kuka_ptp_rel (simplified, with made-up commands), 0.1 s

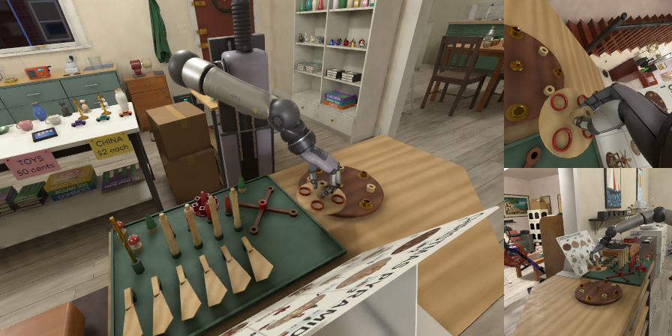R joints 110 17 57 74 -61 -34 -3, 600 47 118, 0 -1 -100, 66 75 0, 14, tips 13 24 104, 18 51 106, 3 51 105, -10 45 102. Torso joints 745. Base. Camera 1015 -211 485, -82 17 -54, 25 97 -7

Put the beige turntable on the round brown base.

PTP_REL {A1 -2.48, A2 -0.47, A3 3.48, A4 -0.26, A5 0.86, A6 -2.72, A7 -7.03}
GRIP(0.0)
